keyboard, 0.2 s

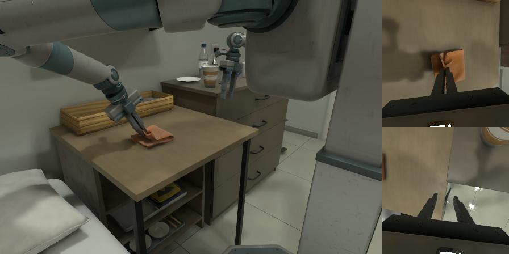R 173 288 1134, -12 98 -13, 68 18 71, 51. L -189 357 856, 33 88 35, 64 -48 60, 5. Base. Camera 1160, 0 37 93, 100 1 0

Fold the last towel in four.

L> a2 f6 s1 i1 l1
